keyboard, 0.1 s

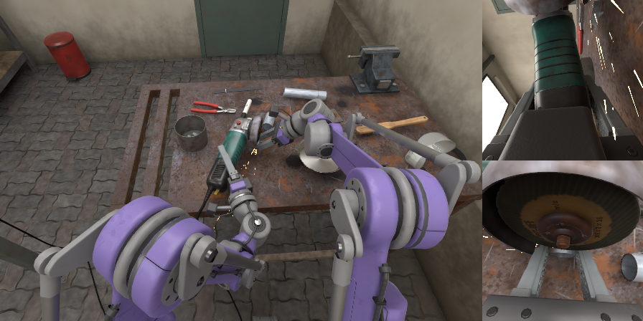R 46 650 548, -67 72 18, 28 2 96, 35. L -55 591 451, -37 -1 93, -2 100 0, 61. Camera 665, 0 80 60, 100 0 0

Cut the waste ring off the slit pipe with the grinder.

R> x10 L> a2 r6 x11
